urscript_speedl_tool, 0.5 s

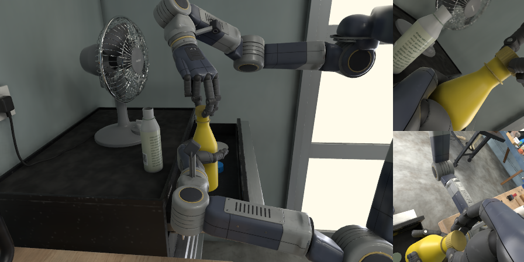R 11 194 599, -1 100 0, 48 0 -88, 25, tips 15 27 124, 23 65 125, 6 67 125, -10 43 56, -22 42 51. L 29 301 633, 66 0 75, 75 5 -66, 31, tips 7 -8 123, 21 -54 119, 4 -54 116, -12 -52 117, -30 -72 111. Camera 1351, -1 38 92, 100 3 0

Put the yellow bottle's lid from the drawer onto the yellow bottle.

speedl(in_tool([0.000, -0.002, -0.023, 0.00, 0.00, 0.00]), a=5) # right
rq_move(229) # right
set_thumb([-0.003, -0.019, 0.012]) # right
set_index([0.001, 0.010, 0.005]) # right
set_middle([0.000, 0.008, 0.005]) # right
set_ring([0.000, 0.000, 0.000]) # right
set_little([0.000, 0.000, 0.000]) # right
speedl(in_tool([0.000, 0.000, 0.000, 0.00, 0.00, 0.00]), a=5) # left
rq_move(210) # left
set_thumb([0.000, 0.000, 0.000]) # left
set_index([0.000, 0.000, 0.000]) # left
set_middle([0.000, 0.000, 0.000]) # left
set_ring([0.000, 0.000, 0.000]) # left
set_little([0.000, 0.000, 0.000]) # left
